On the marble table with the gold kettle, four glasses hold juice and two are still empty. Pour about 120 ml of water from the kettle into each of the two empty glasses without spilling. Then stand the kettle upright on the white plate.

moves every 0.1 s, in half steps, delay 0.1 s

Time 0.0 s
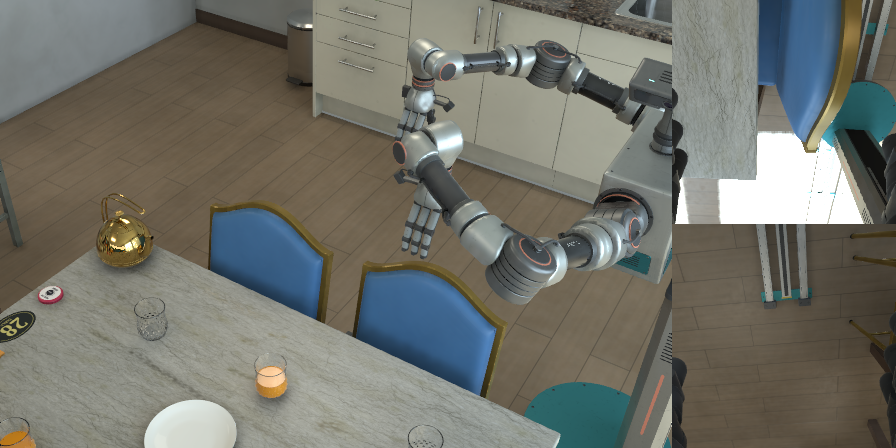C538 R561800736500600500445500416126t500425645i523574647m500574647r477574647e644755753 L557788612500600500555500584126t500576645i523426647m500426647r477426647e589753539

hold
B501500501
B505500505
B511500510
B517500516
B523500521
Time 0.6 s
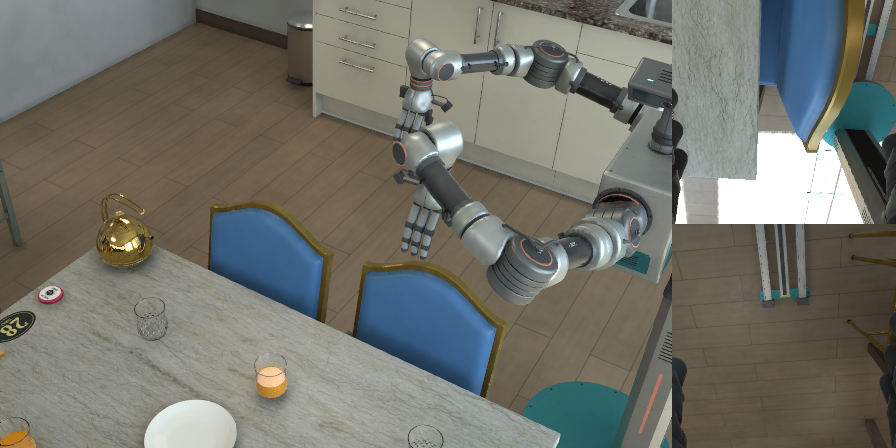C538 R559800735500600500446500416126t500425645i523574647m500574647r477574647e641755754 L557787611500600500554500584126t500576645i523426647m500426647r477426647e589753538

B528500525
B533499529
B538497534
B543496539
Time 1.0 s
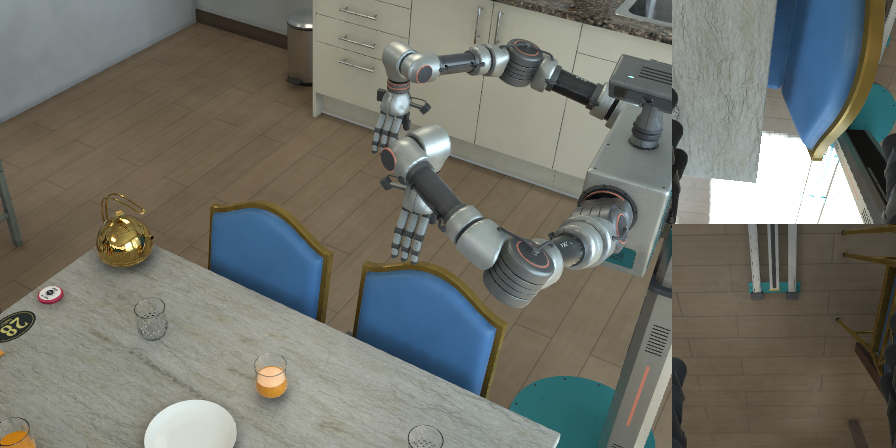C538 R542800730500600500453500412126t500425645i523574647m500574647r477574647e623755755 L549788607500600500547500588126t500576645i523426647m500426647r477426647e587753536

B547496542
B552493545
B556490549
B560488552
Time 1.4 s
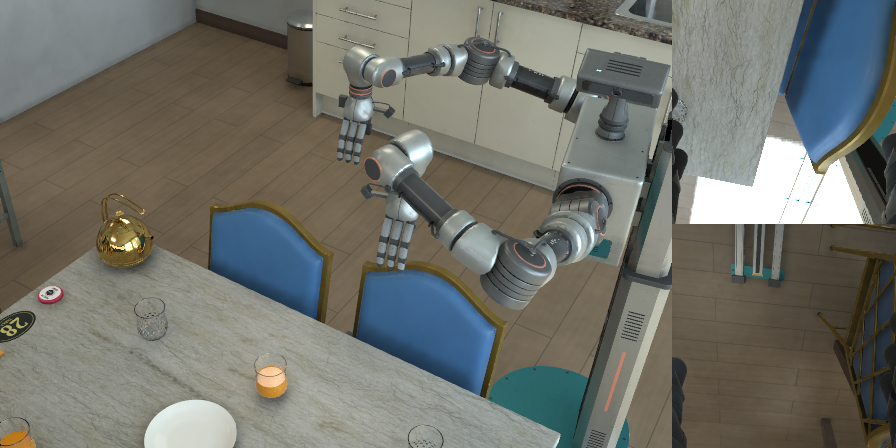C538 R516800722500600500464500407126t500425645i523574647m500574647r477574647e593755757 L539788600500600501535500594126t500576645i523426647m500426647r477426647e585753535

B562484554
B564481555
B566478557
B567474559
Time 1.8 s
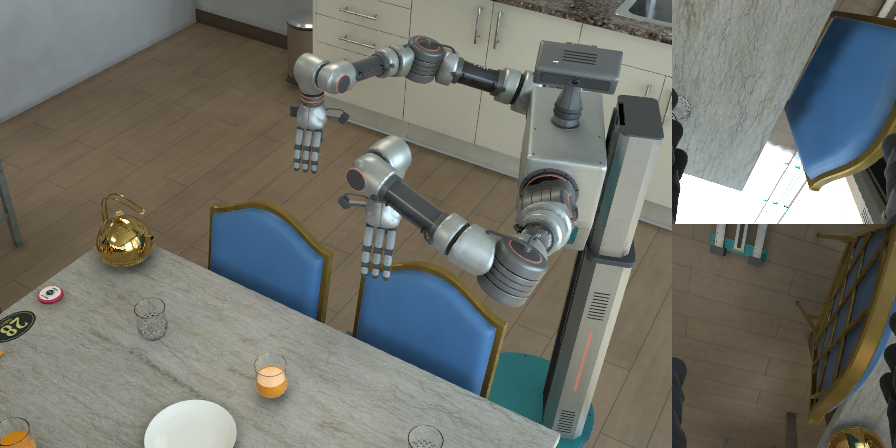C538 R485800711500600500480500402126t500425645i523574647m500574647r477574647e556755758 L528788594500600500520500598126t500576645i523426647m500426647r477426647e584753538

B566471559
B565468559
B563465559
B561463559
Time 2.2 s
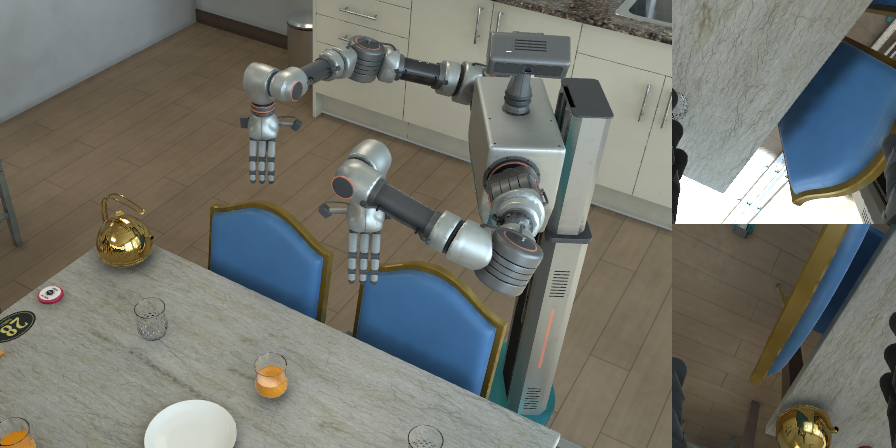C538 R456800698500600500498500400126t500425645i523574647m500574647r477574647e517755756 L518788591500600500502500600126t500576645i523426647m500426647r477426647e584753545

B558461557
B554459556
B550460554
B545460551
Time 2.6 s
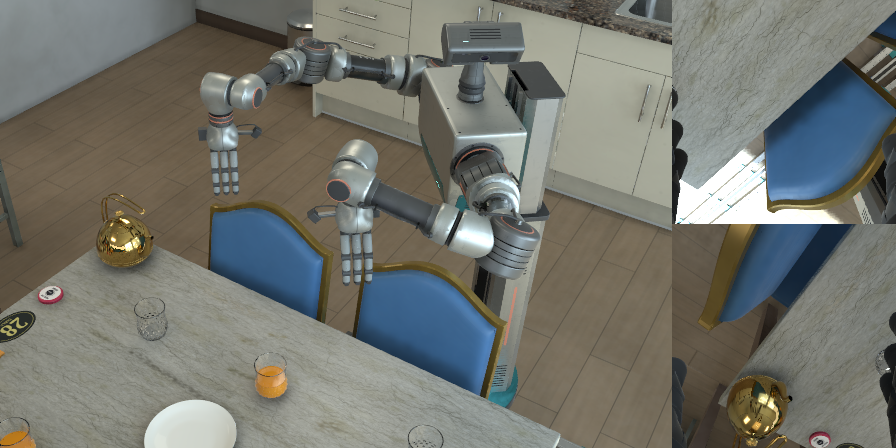C538 R432801685500600500516500401126t500425645i523574647m500574647r477574647e482755753 L513788591500600500484500599126t500576645i523426647m500426647r477426647e586753557

B540460548
B537462546
B532465542
B527467538
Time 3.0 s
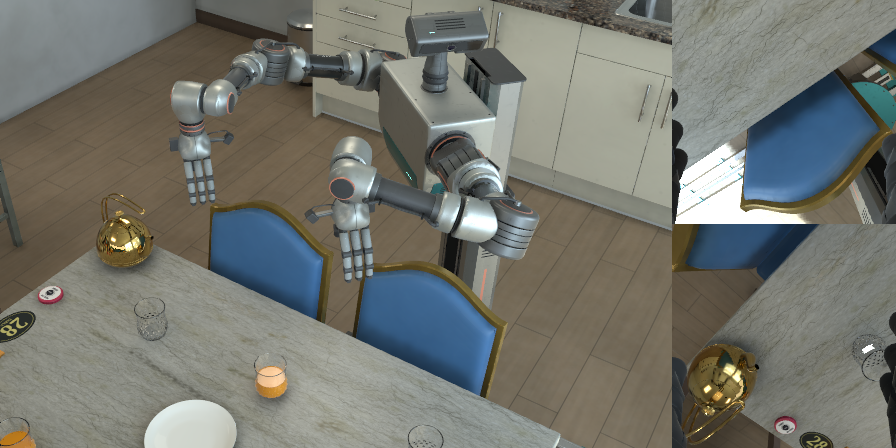C538 R417800674500600500530500405126t500425645i523574647m500574647r477574647e456755749 L511788593500600500469500595126t500576645i523426647m500426647r477426647e588753571

B523470534
B520473530
B516478525
B512482520
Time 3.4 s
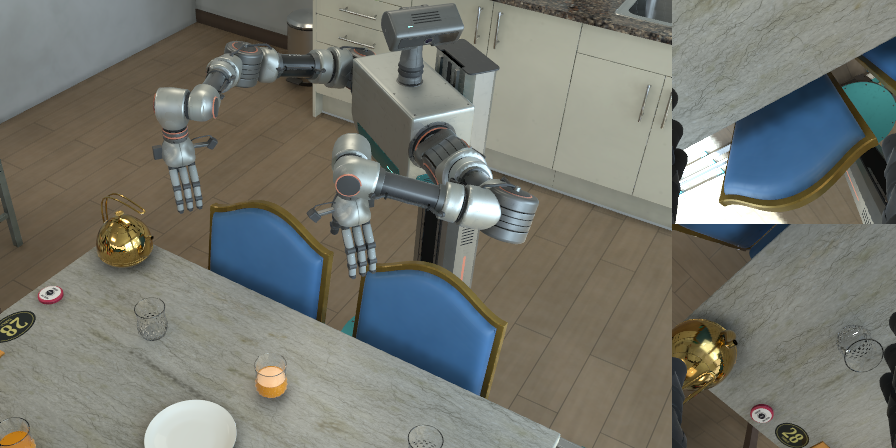C538 R409800667500600500540500408126t500425645i523574647m500574647r477574647e440755746 L511788596500600500460500591126t500576645i523426647m500426647r477426647e590753582

B509486515
B506491510
B502495505
hold
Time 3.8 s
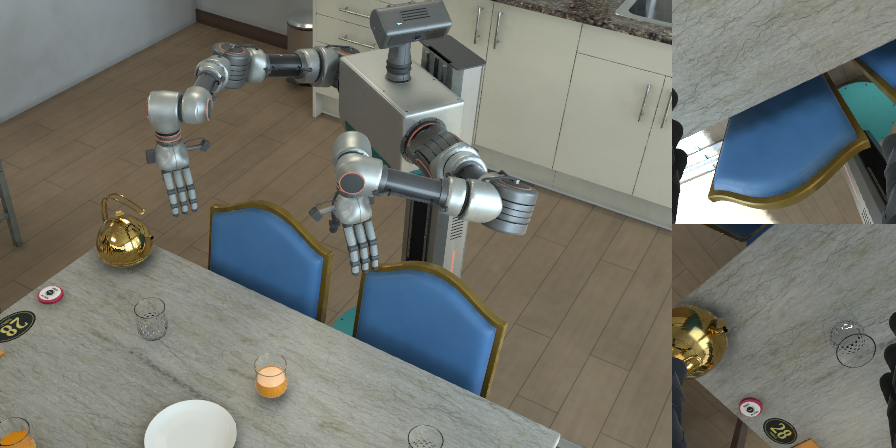C538 R406800663500600500545500411126t500425645i523574647m500574647r477574647e433755744 L512788598500600500455500589126t500576645i523426647m500426647r477426647e591753588

hold
hold
hold
hold
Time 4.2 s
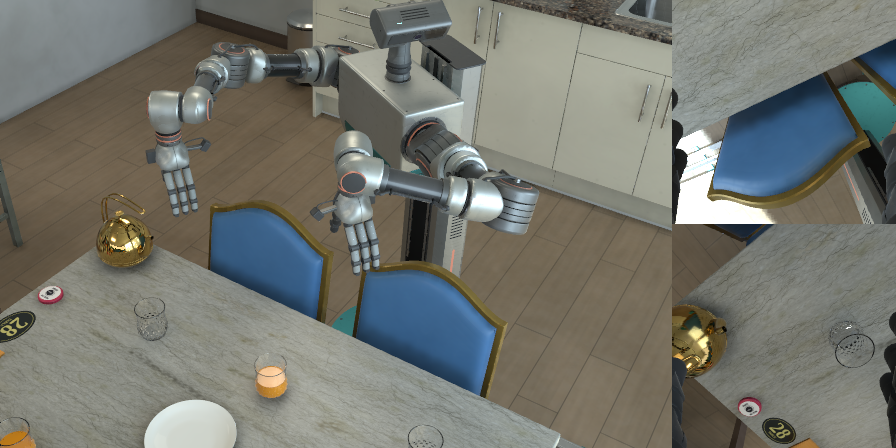C538 R407800663500600500545500411126t500425645i523574647m500574647r477574647e433755744 L512788598500600500455500589126t500576645i523426647m500426647r477426647e591753588

hold
hold
hold
R494498504499496502500t500503500i500497500m500497500r500497500
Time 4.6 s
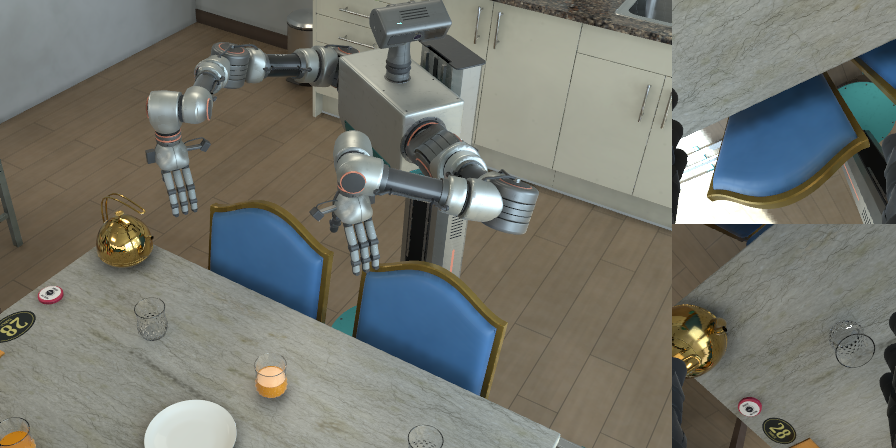C538 R407800663500600500545500411126t500425645i523574647m500574647r477574647e433755744 L512788598500600500455500589126t500576645i523426647m500426647r477426647e591753588

R485496511497492503500t500509500i500491500m500491500r500491500
R471494521494484504500t500511500i500488500m500488500r500488500
R458492531493476508500t500510499i500489499m500489499r500489499
R449488539492472510500t500508499i500490499m500490499r500490499
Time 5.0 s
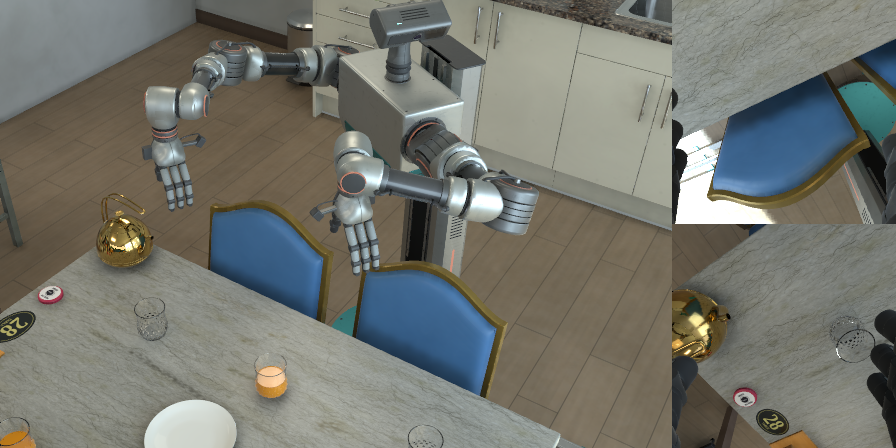C538 R402799666497600497553499415111t500434646i523563647m500563647r477563647e431755748 L512788598500600500455500589126t500576645i523426647m500426647r477426647e591753588

R443488543489468511500t500507500i500489500m500489500r500489500
R441488544489466511500t500506500i500488500m500488500r500488500
R438486545489466511500t500507500i500487500m500487500r500487500e479498561
R439486543489466513500t500508500i500488500m500488500r500488500
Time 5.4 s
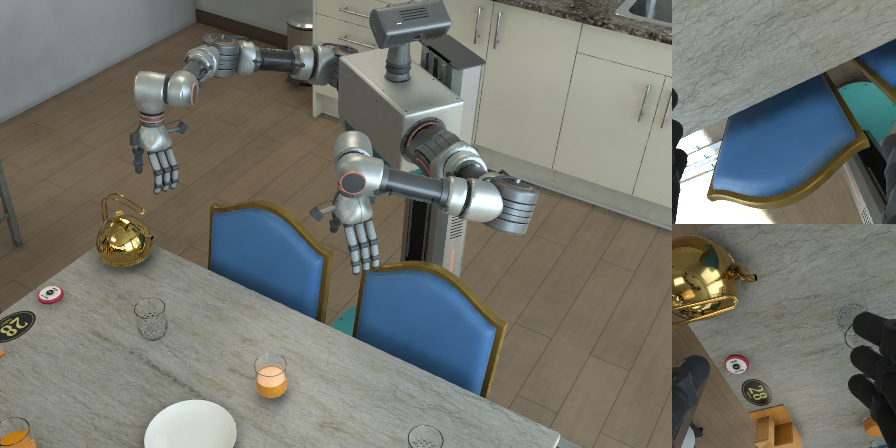C538 R389797676491599488572498431090t500442645i523549647m500549647r477549647e425756760 L512788598500600500455500589126t500576645i523426647m500426647r477426647e591753588

R441486544489466513500t500509499i500488500m500488500r500488500
R441486544489466511500t500509499i500488500m500488500r500488500
R438486545489466511500t500510500i500495500m500495500r500495500
R438488545489466513500t500511500i500495500m500495500r500495500
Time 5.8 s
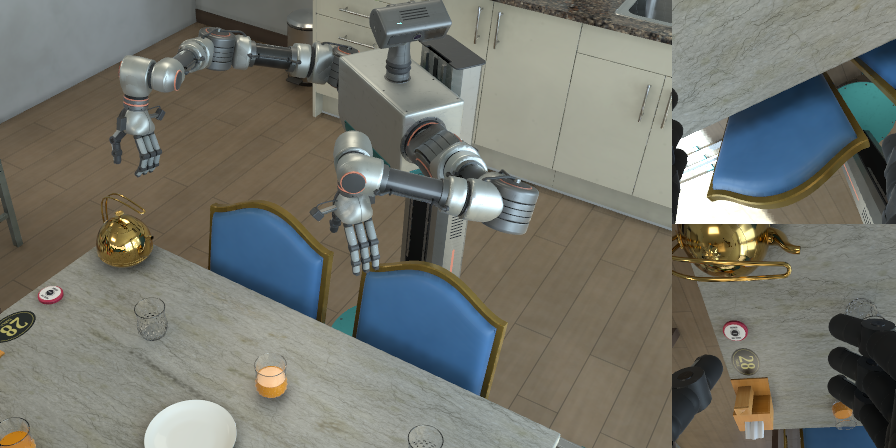C538 R378794684487597478586500449070t500450645i523537647m500537647r477537647e421757772 L512788598500600500455500589126t500576645i523426647m500426647r477426647e591753588

R441488544489466513500t500511500
R443490545489468513500t500511500e493506542
R447494544489468513500t500508499i500494499m500494499r500494499
R457506546489470517500t500501500i500499500m500499500r500499500
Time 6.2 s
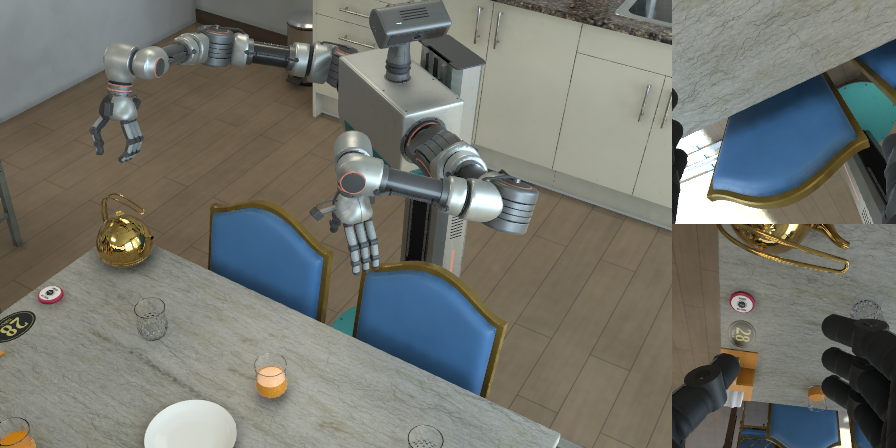C538 R363791695485593465597506475052t500463645i523532647m500532647r477532647e419760782 L512788598500600500455500589126t500576645i523426647m500426647r477426647e591753588

R471522544488472521500t500502500
R483536545489474524500i500502500m500502500r500502500
R495548547488476526500t500502500
R502556546486478527500i500501500m500501500r500501500
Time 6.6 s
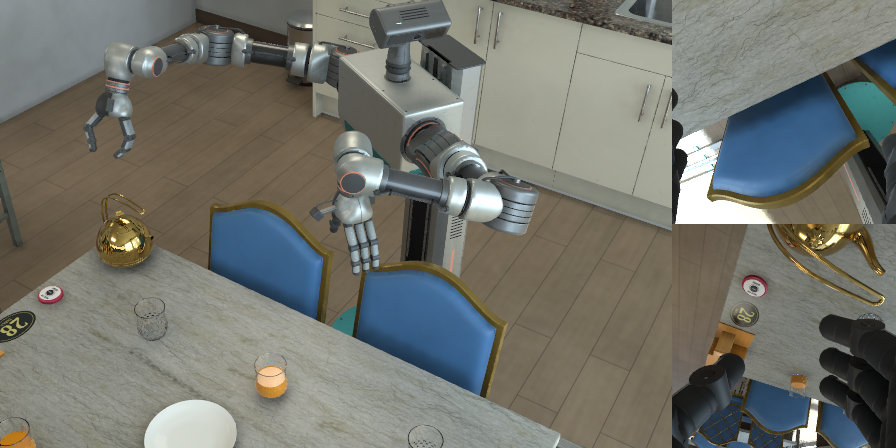C538 R357797704479586454598521495049t500465645i523531646m500531646r477531646e418766796 L512788598500600500455500589126t500576645i523426647m500426647r477426647e591753588

R505558544486478527500
R505560544486478527500e521546593
R503558544486478527500
R502552541488480526500
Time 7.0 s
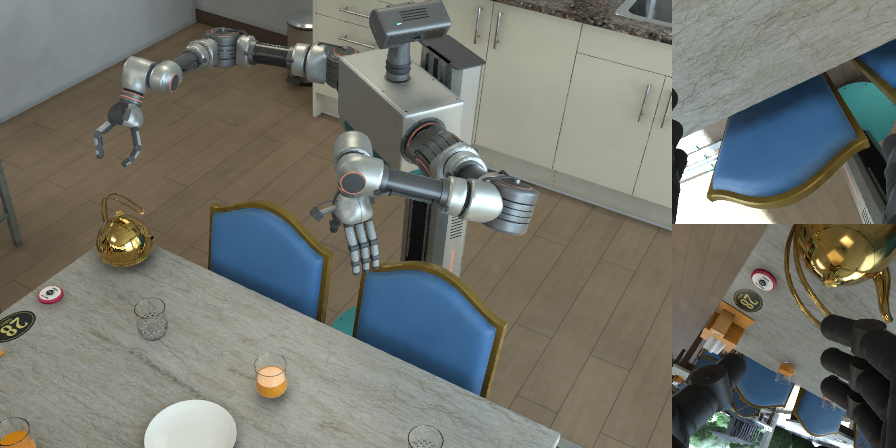C538 R358809714471576441591541507049t500466645i523532646m500532646r477532646e420777817 L512788598500600500455500589126t500576645i523426647m500426647r477426647e591753588

R502544535490484522500
R502532524493488514500
R501520515495492509500
hold
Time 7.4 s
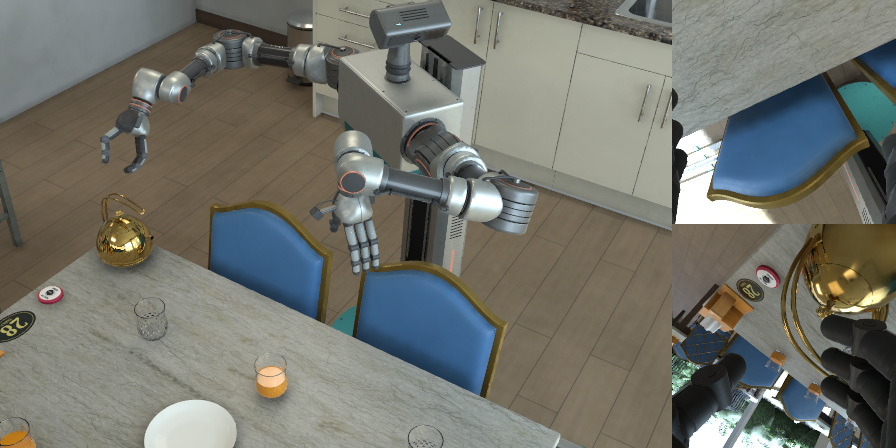C538 R358817720468567433583554514049t500466645i523532646m500532646r477532646e425785829 L512788598500600500455500589126t500576645i523426647m500426647r477426647e591753588

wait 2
R500500500
R500502500t500503500i500498500m500498500r500498500
R499506497497500501500t500505500i500495500m500495500r500495500
R498512493492500505500
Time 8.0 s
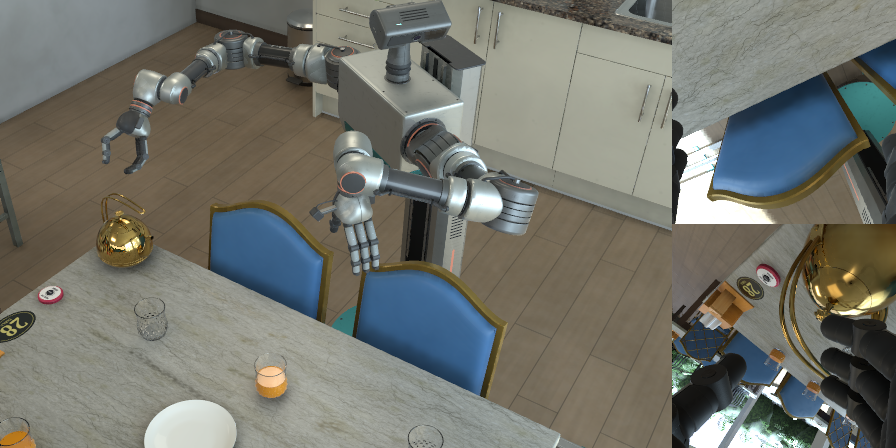C538 R358818721468566432583555514048t500466645i523532646m500532646r477532646e425786831 L512788598500600500455500589126t500576645i523426647m500426647r477426647e591753588

R497524490484500509500t500505500i500495500m500495500r500495500
R495534485477500511500t500505500i500495500m500495500r500495500
R492538482472500511500t500505500i500496500m500496500r500496500
R491538479472500513500t500505500i500496500m500496500r500496500
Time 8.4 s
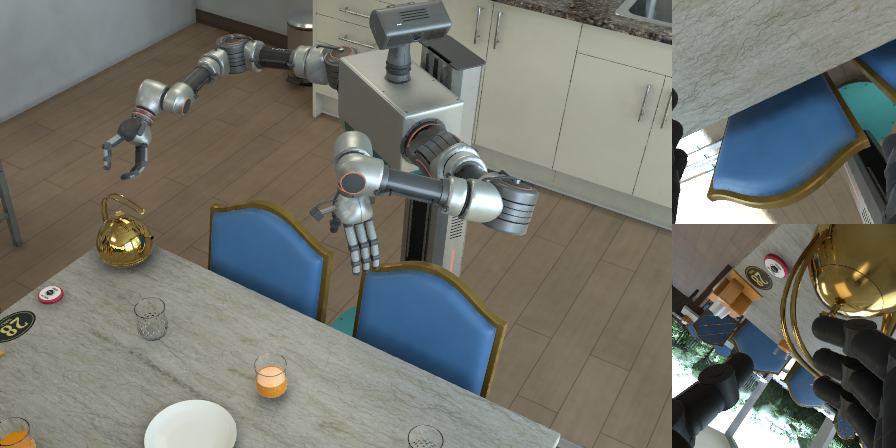C538 R357822718465556425579560508037t500471645i523526646m500526646r477526646e427791832 L512788598500600500455500589126t500576645i523426647m500426647r477426647e591753588

R491534473474500514500t500505500i500496500m500496500r500496500
R489530468474500514500t500505500i500496500m500496500r500496500
R485526467474500512500t500505500i500496500m500496500r500496500
R485524467477500511500t500505500i500496500m500496500r500496500
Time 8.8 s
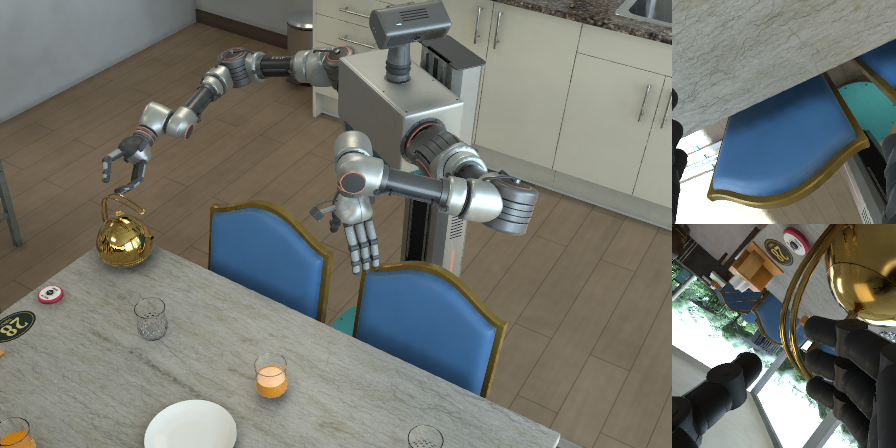C538 R355829712460537416573568495026t500477645i523521646m500521646r477521646e428802830 L512788598500600500455500589126t500576645i523426647m500426647r477426647e591753588

R488518474482502508500t500505500i500496500m500496500r500496500
R491510484487502506500t500505500i500496500m500496500r500501500
R495504492t500505500i500496500m500496500r500501500
R499502497497500501500t500505500i500496500m500496500 L502500501
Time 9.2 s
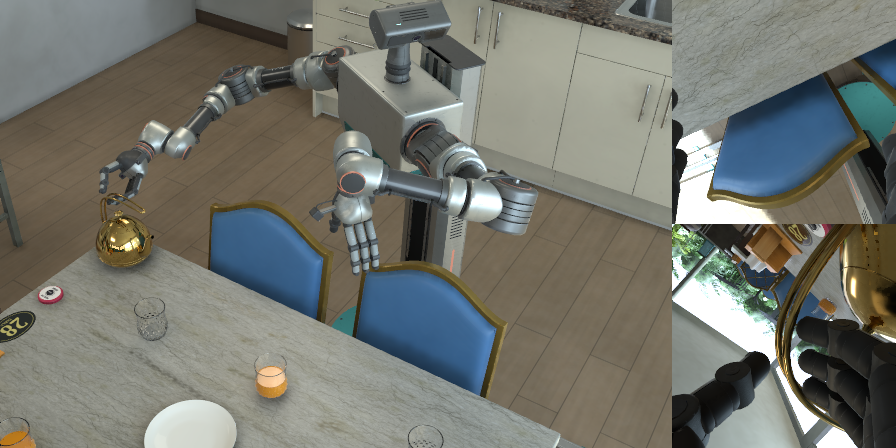C538 R352833706458523412569571486017t500482645i523517646m500516646r477519647e429813825 L512788598500600500455500589126t500576645i523426647m500426647r477426647e591753588

Rt500505500i500495500m500496500
Rt500505500i500495500m500496500
Rt500505500i500500499m500496500
Rt500505500i500501500m500495500
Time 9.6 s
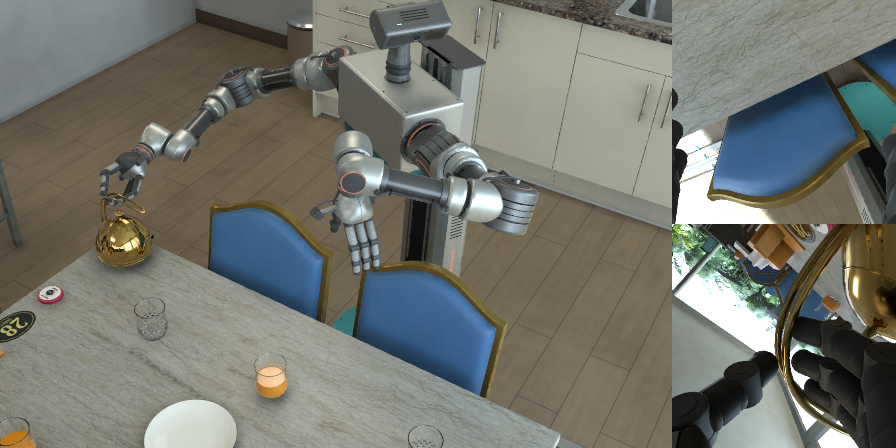C538 R352833706458522412569571485007t500488645i523513647m500512646r477520647e429814825 L512788598500600500455500589126t500576645i523426647m500426647r477426647e591753588

Rt500505500m500495500
Rm500495500
Rt500505498i500496499m500497499r500497499
Rt500517490i500489496m500491495r500490497
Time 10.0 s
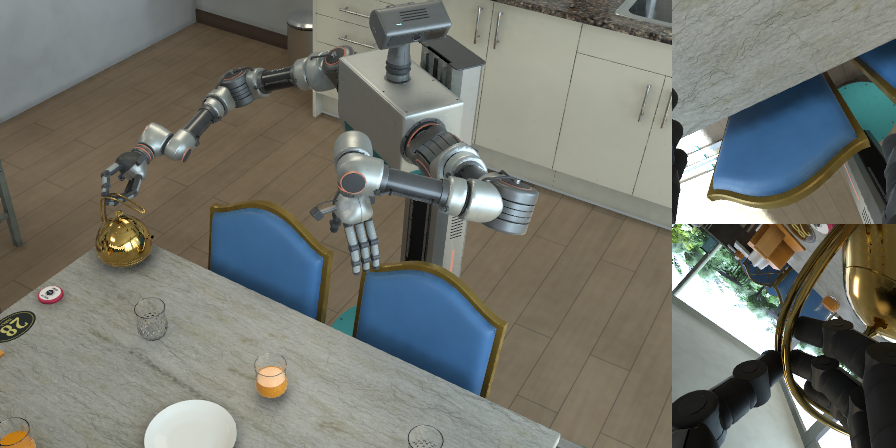C538 R352833706458522412569571485000t500492645i523514647m500508647r477520647e429814825 L512788598500600500455500589126t500576645i523426647m500426647r477426647e591753588

Rt500528481i500483493m500484492r500483494
Rt500529479i500483492m500483491r500484494
Rt500527481i500483492m500482491r500485494
Ri500483492
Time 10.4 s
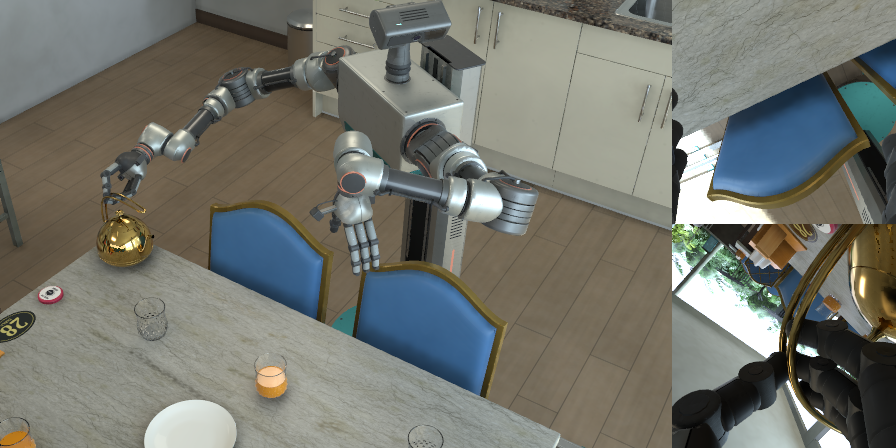C538 R352833706458521412569571484000t500497642i523511646m500506646r477514645e429814824 L512788598500600500455500589126t500576645i523426647m500426647r477426647e591753588

R502502501t500526482
R502498501r500487495 L494502500500496500500
R502494501 L485504501502490501500
R503488499 L474508501504484500500e479498494
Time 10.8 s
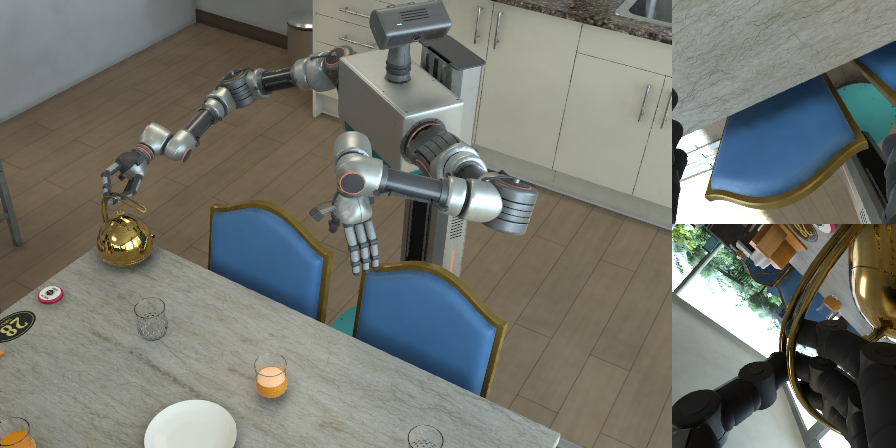C538 R352833706458521412569571484000t500498642i523510646m500506646r477513645e430815824 L511788598500600500453500588126t500576645i523426647m500426647r477426647e591753588

R503478499 L465510502506476500500e469498493
R503468499499500497500 L456514503508470501500e464496493
R504462500497500497500t500524483i500483492m500480489r500484493 L452514503508466501500e461492496
R504462500t500523484i500486493r500481492 L451514505508464501500e462488499
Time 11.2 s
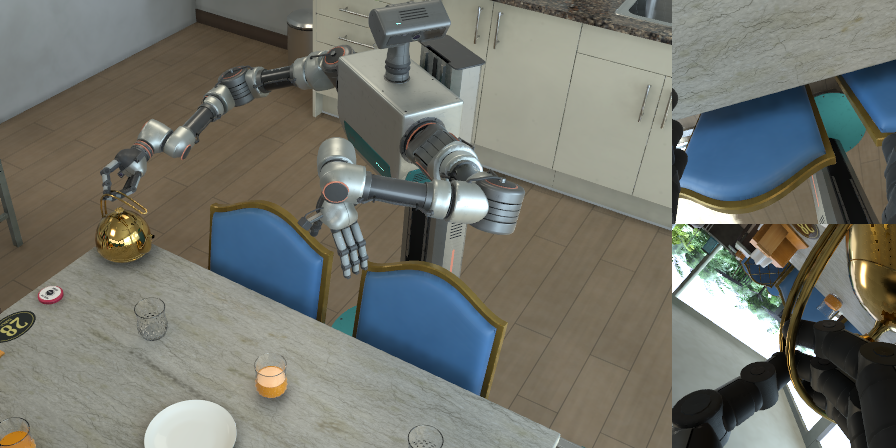C538 R352829706458522412569570484000t500499642i523508645m500507647r477517646e429813825 L502791599499600506437495577126t500576645i523426647m500426647r477426647e585752587

R505464498497498497500 L451516505510464502500e463494497
R506462496 L450516503510464502500e462502494
R506464496497500497500 L450516503508464501500
R504472489 L450516503508464501500
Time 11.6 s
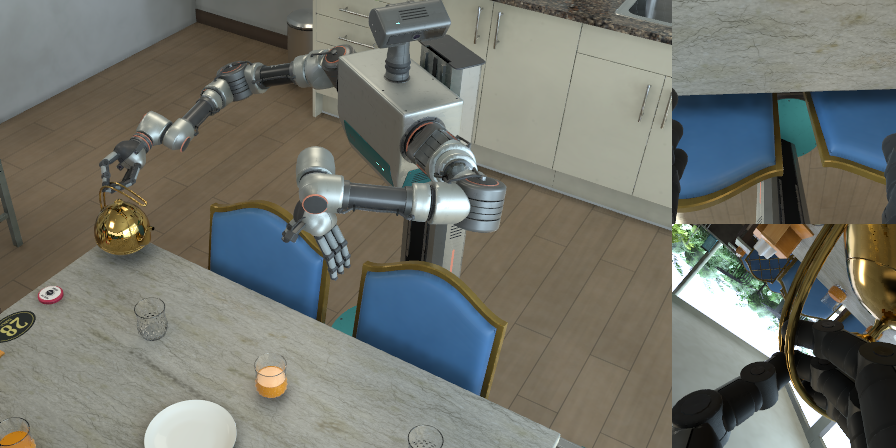C538 R353823705459521411570570484000t500499642i523508645m500507646r477517646e428809826 L492794599498599512420491560126t500576645i523426647m500426647r477426647e576750586

R503478480499502497500 L449516504510464502500
R500484470500504500500t500523485i500487494m500479488r500480491 L450516503509464504500
R499490463502506501500 L452516503507464503500e467510498
R498494459502506501500 L452516503508464501500e467512498
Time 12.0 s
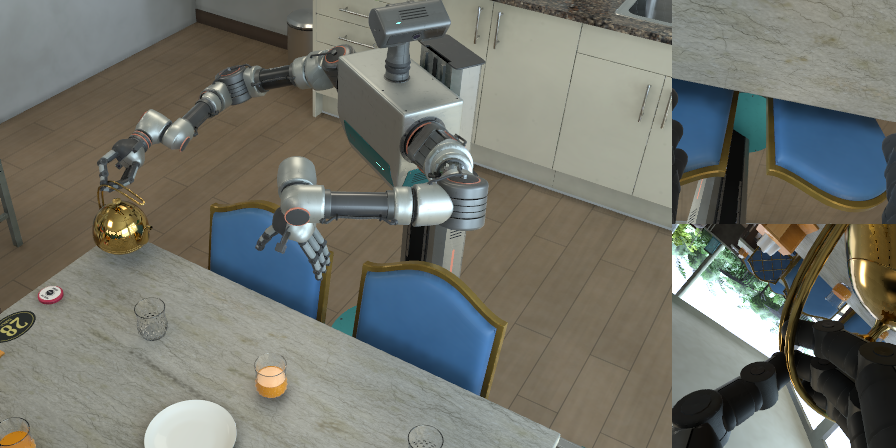C538 R353819700457522412570570483000t500499642i523508645m500507646r477517646e427811822 L479798600492598518406487531126t500576645i523426647m500426647r477426647e567749586

R499496457501504503500 L449516504510464502500
R500494455501504503500 L449514504510466502500
R499494457503506503500 L452514503508466501500
R499494457503506503500 L452516503508464501500
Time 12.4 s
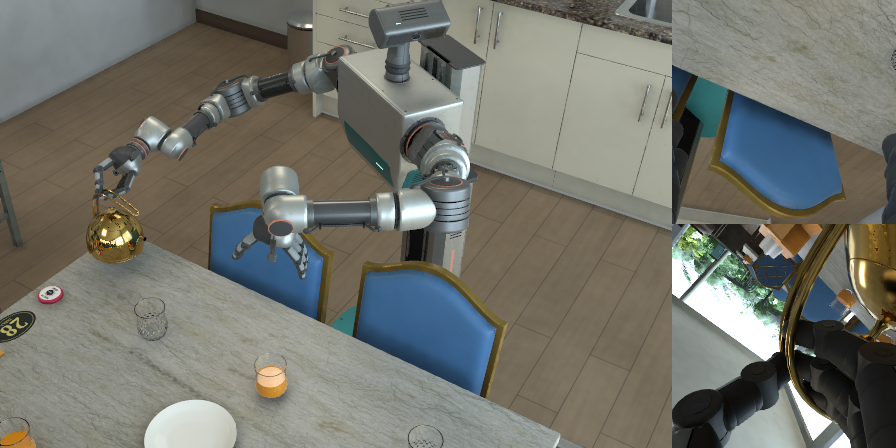C538 R352819690453523415567572482000t500499642i523508645m500507647r477517646e426816812 L467801601487597522401486504126t500576645i523426647m500426647r477426647e559751586

R500496455501504503500t500522486m500478488r500480491 L454516504508464501500
R500494455501504503500 L457520505507464503500
R501494458503506503500 L460522504507464503500
R505494459503506503500 L467528503510464502500
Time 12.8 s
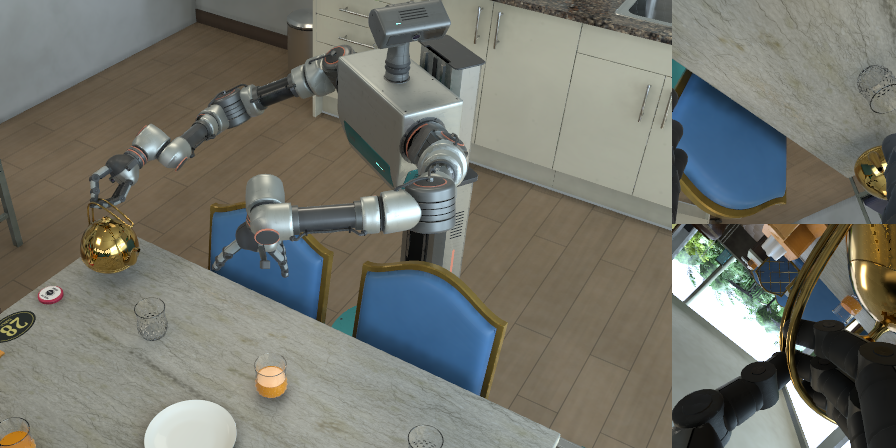C538 R351819682450523416565574482000t500499642i523509646m500507647r477516646e426820801 L458805602482595524403487480126t500576645i523426647m500426647r477426647e552752587

R508494460504506501500 L473532503510464502500
R516490463503506503500 L478534502510464502500e494506500
R523488468503508503500 L478534502508464501500
R526490469505508504500 L477534504508464501500
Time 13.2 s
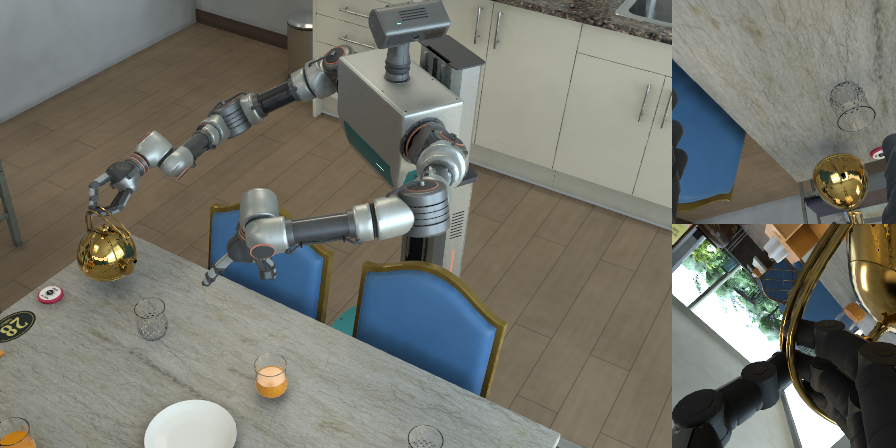C538 R352819673446524420562577482000t500499642i523509646m500507647r477516646e427822791 L451812602475593525413489453126t500576645i523426647m500426647r477426647e549754587

R528488470504506506500t500521486m500477487r500479490 L477534504508464501500e493522495
R531488469504506506500 L478534502508464501500e491528495
R531490469505508504500 L478536502510464502500
R530490471505508504500e515518459 L478536502510464502500
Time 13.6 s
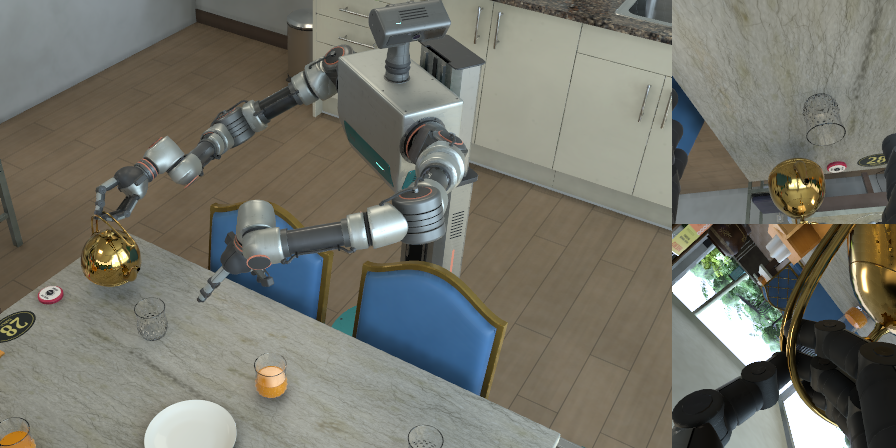C538 R358818665440525424557580482000t500499642i523509646m500507647r477515645e429826784 L444821603467592523431494428126t500576645i523426647m500426647r477426647e547758587

R528488470504506506500e515514461 L478532502508466501500
R527490474504506506500e511508466 L480530503506470500500
R523490479503506503500t500520487i500484492r500481491e508504473 L482526504506474502500
R516492485502504501500e505502481 L489518502506480502500
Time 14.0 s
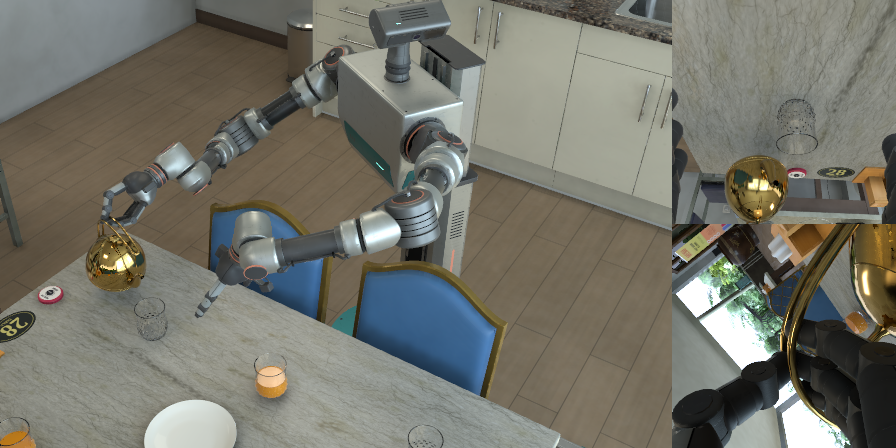C538 R364817659435526428552583482000t500499642i523510646m500507646r477515645e432829775 L439828603462590520451499413126t500576645i523426647m500426647r477426647e543760587

R512492490502502501500e503500486 L495510502504488501500
Re500498494 L499504502500494500500
hold
hold
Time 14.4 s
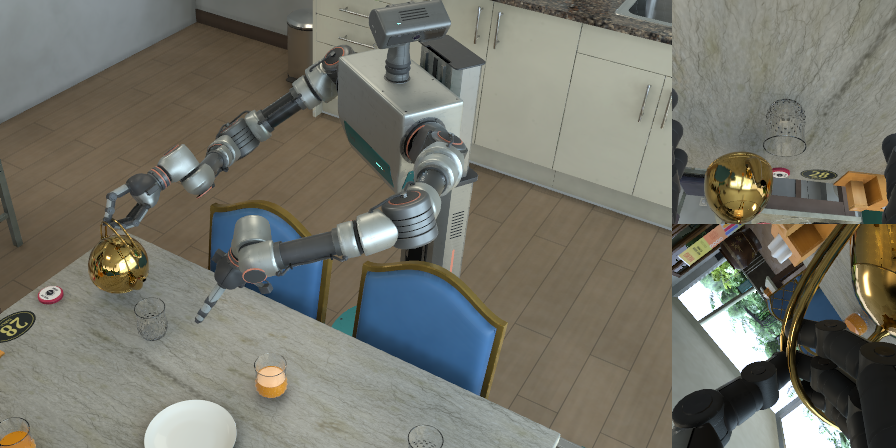C538 R365816657434526430552584482000t500499642i523510646m500507646r477515645e433829772 L437830603460590519459500409126t500576645i523426647m500426647r477426647e542761587

hold
hold
Rt500519488m500477486
R504494500 L502496501
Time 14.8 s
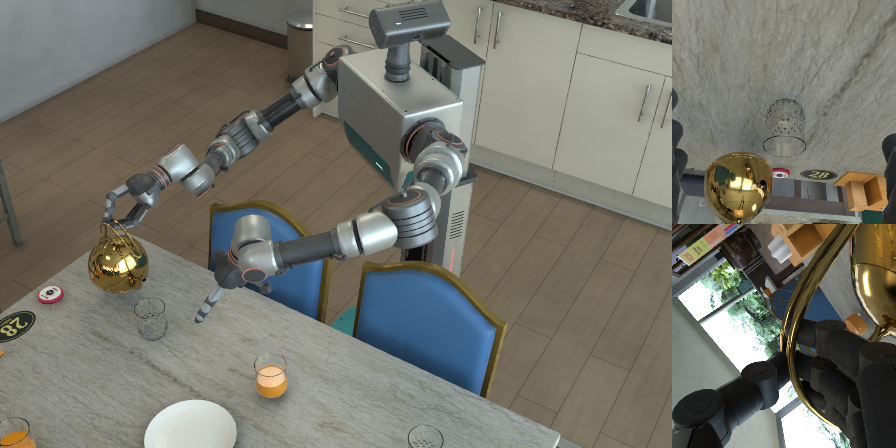C538 R365816657434526430552584482000t500499642i523510646m500507646r477515645e433829772 L437830603460590518459500409126t500576645i523426647m500426647r477426647e542761587

hold
R504492501 L504496500
hold
L502498501
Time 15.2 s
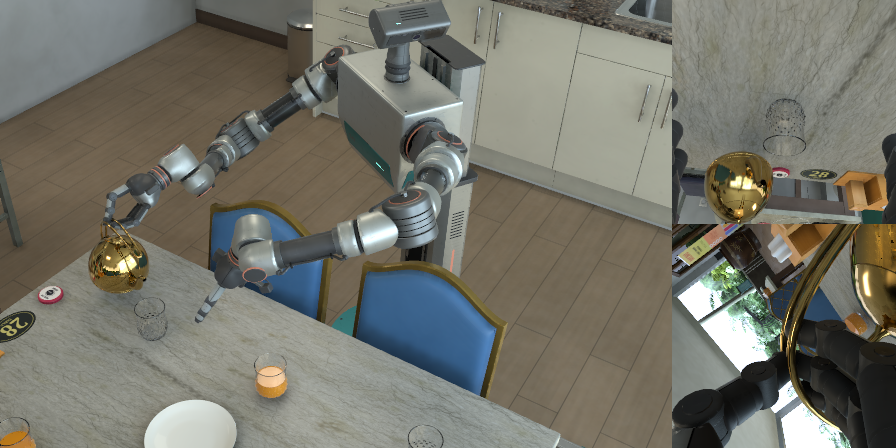C538 R366816657434526430552584482000t500499642i523510646m500507646r477515645e433829772 L437830603460590518459500409126t500576645i523426647m500426647r477426647e542761587

hold
R503496497501500503500
R505496491503500503500
R509496482506500507500
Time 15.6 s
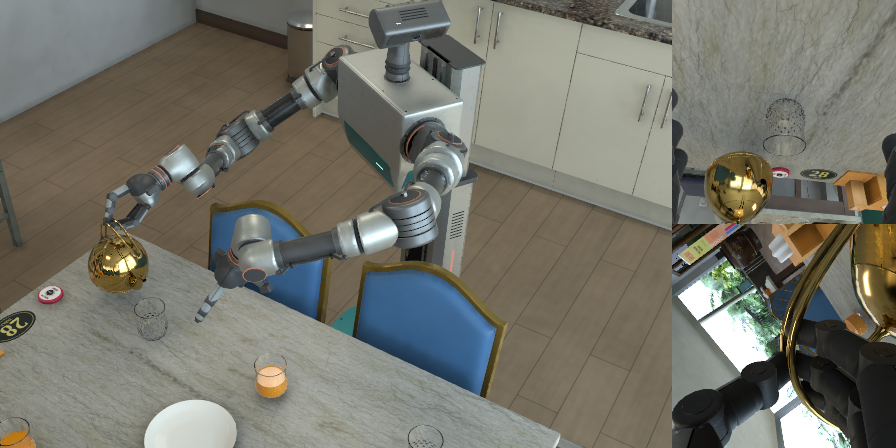C538 R366816657434526430551584483000t500499642i523510646m500507646r477515645e433829772 L437830603460590518459500409126t500576645i523426647m500426647r477426647e542761587

R513494471511500511500
R515494465516500515500t500518489m500476485
R516496463516500515500
R516494468516500515500
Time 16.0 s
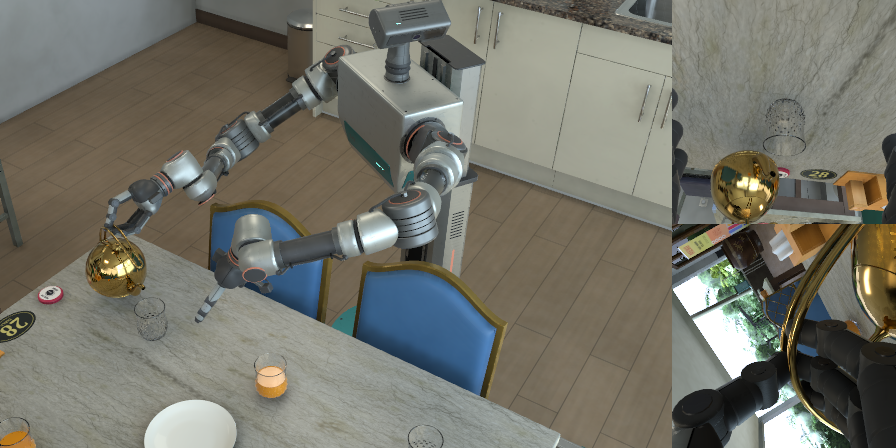C538 R368816650431527432543590491000t500499642i523511646m500507646r477514645e433827767 L437830603460590518459500409126t500576645i523426647m500426647r477426647e542761587

R516488474516500515500i500482491
R515486482516500515500
R516484485516500515500i500479489r500485492
R515484489516500515500
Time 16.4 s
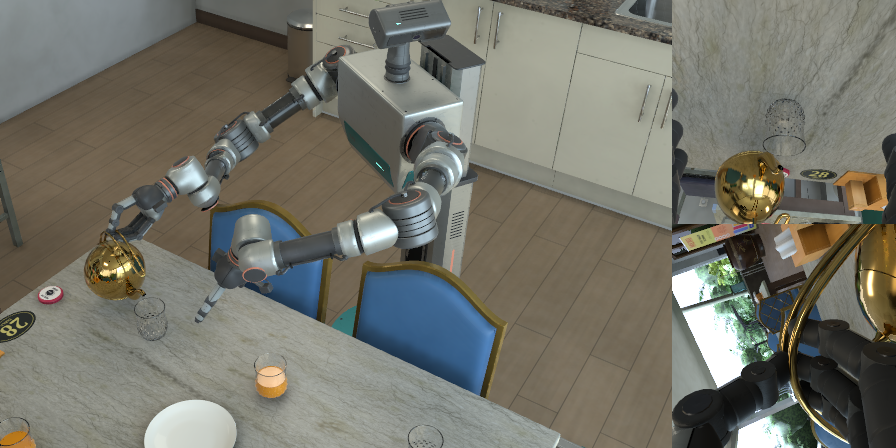C538 R371815644428527436533594502000t500499642i523512647m500507646r477512644e434824761 L437830603460590518459500409126t500576645i523426647m500426647r477426647e542761587

R515482489516500515500
R512484490515500512500t500525481i500481491m500482491r500488496
R511488493510498508500
R508490496506498507500
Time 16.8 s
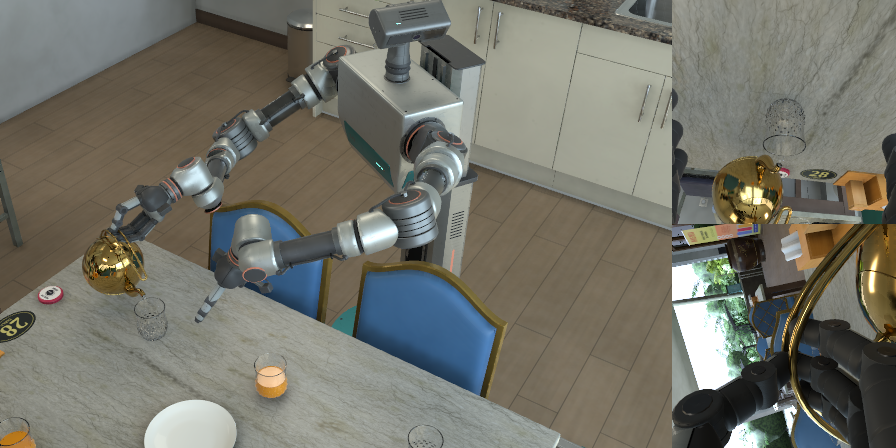C538 R373813642426527438525596512000t500499642i523513647m500507646r477512644e433820758 L437830603460590518459500409126t500576645i523426647m500426647r477426647e542761587

hold
Rt500524482i500478490m500481490r500487495
hold
hold
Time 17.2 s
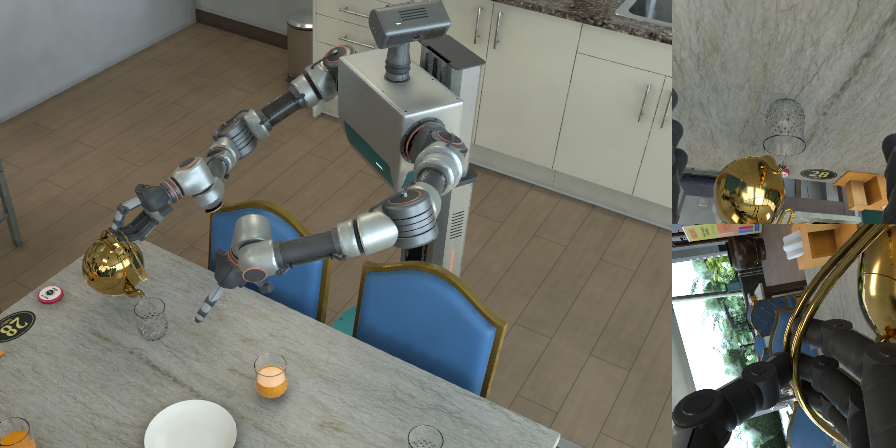C538 R373812641426526438523596513000t500499642i523514647m500507646r477512645e433820757 L437830603460590518459500409126t500576645i523426647m500426647r477426647e542761587

hold
hold
hold
hold
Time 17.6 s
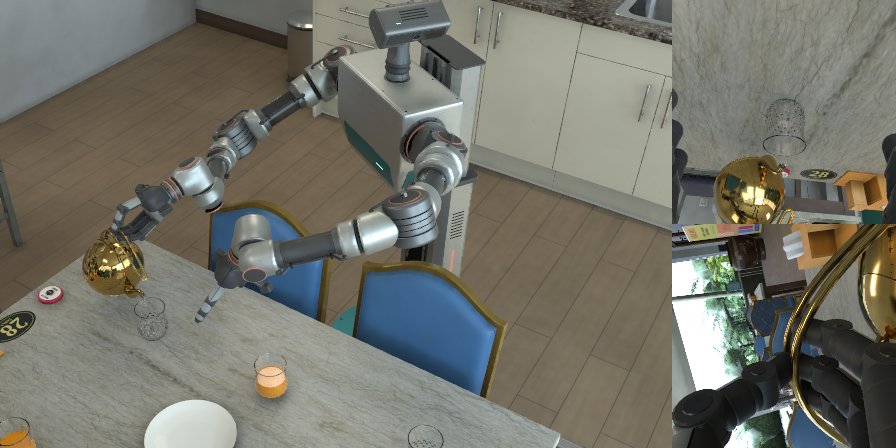C538 R373812641426526438523596513000t500499642i523514647m500507646r477512645e433820757 L437830603460590518459500409126t500576645i523426647m500426647r477426647e542761587

hold
hold
hold
hold
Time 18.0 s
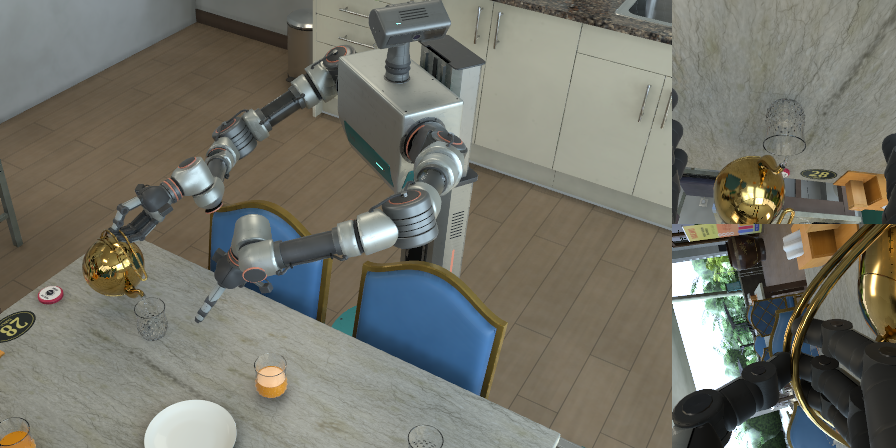C538 R373812641426526438523596513000t500499642i523514647m500507646r477512645e433820757 L437830603460590518459500409126t500576645i523426647m500426647r477426647e542761587

hold
hold
hold
hold
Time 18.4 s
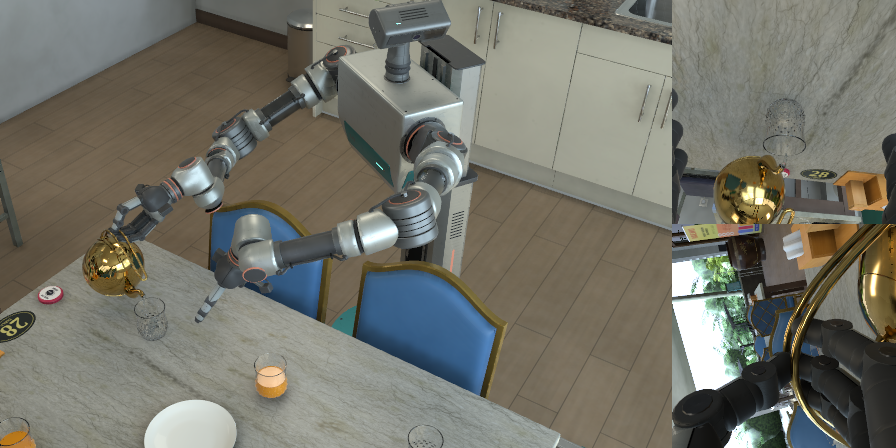C538 R373812641426526438523596513000t500499642i523514647m500507646r477512645e433820757 L437830603460590518459500409126t500576645i523426647m500426647r477426647e542761587

hold
hold
hold
Rt500523483i500478489r500487494
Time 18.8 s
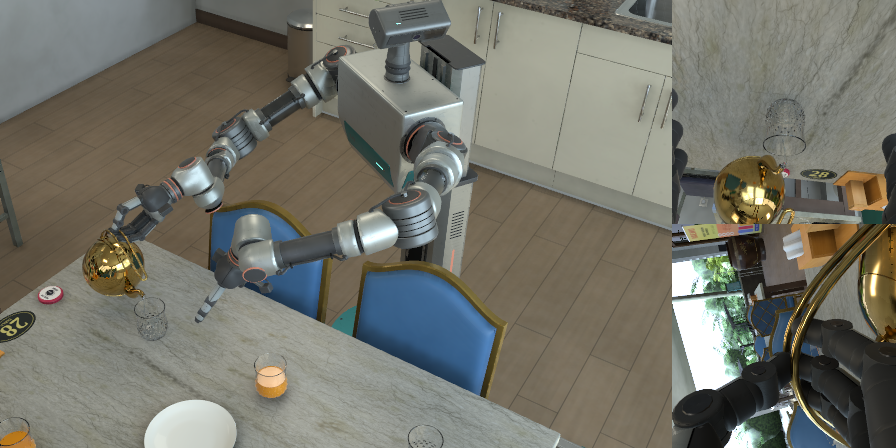C538 R373812641426526438523596513000t500499642i523514647m500507646r477512645e433820757 L437830603460590518459500409126t500576645i523426647m500426647r477426647e542761587

hold
R504494501503502503500
R507492498507502505500
R508490495506500507500
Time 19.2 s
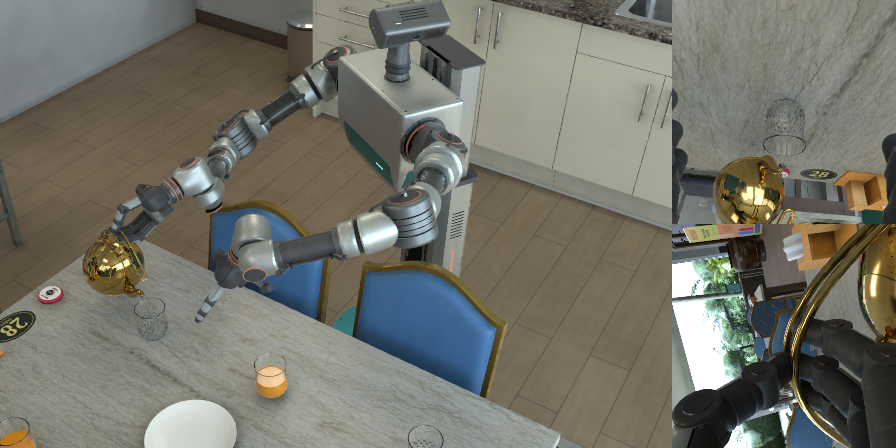C538 R374812641425526439522596514000t500499642i523514647m500507646r477512645e433820757 L437830603460590518459500409126t500576645i523426647m500426647r477426647e542761587

R508490495506498507500
R505492498506500507500
R504492501505500504500
R504494501
